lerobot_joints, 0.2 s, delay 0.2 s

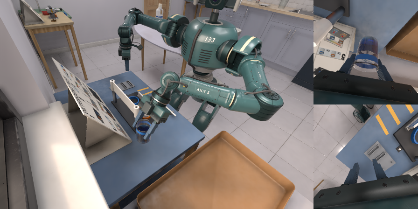R joints 113 80 -112 128 -87 88 -98, 337 -326 111, 0 0 -100, 58 81 0, 40. L joints 86 37 -84 98 57 -76 62, 594 144 143, 58 -2 -82, 2 100 -1, 59. Torso joints 384. Base. Camera 818 429 599, -53 -52 -67, -74 67 7
{"right_j1.pos": 112.8, "right_j2.pos": 80.3, "right_j3.pos": -112.2, "right_j4.pos": 128.1, "right_j5.pos": -86.8, "right_j6.pos": 88.0, "right_j7.pos": -97.5, "right_grip.pos": 37, "left_j1.pos": 86.3, "left_j2.pos": 36.8, "left_j3.pos": -84.2, "left_j4.pos": 97.6, "left_j5.pos": 57.0, "left_j6.pos": -75.9, "left_j7.pos": 62.2, "left_grip.pos": 53, "t1.pos": 383.6, "forward.pos": 0.0, "left.pos": 0.0, "turn_left.pos": 0.0}

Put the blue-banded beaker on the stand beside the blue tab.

{"right_j1.pos": 113.0, "right_j2.pos": 80.4, "right_j3.pos": -112.3, "right_j4.pos": 128.2, "right_j5.pos": -86.8, "right_j6.pos": 88.1, "right_j7.pos": -97.5, "right_grip.pos": 37, "left_j1.pos": 90.3, "left_j2.pos": 35.0, "left_j3.pos": -84.2, "left_j4.pos": 110.7, "left_j5.pos": 58.6, "left_j6.pos": -86.4, "left_j7.pos": 76.3, "left_grip.pos": 45, "t1.pos": 383.0, "forward.pos": -0.2, "left.pos": 0.1, "turn_left.pos": 0.0}
